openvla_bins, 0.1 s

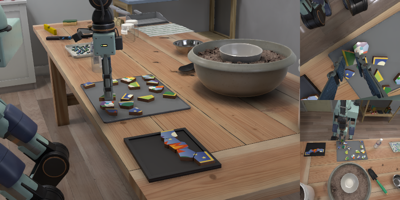R -125 -28 1276, 4 93 37, -7 -37 93, 30. Base. Camera 510, -3 -93 -37

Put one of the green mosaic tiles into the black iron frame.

136 134 109 129 154 138 42 128 128 128
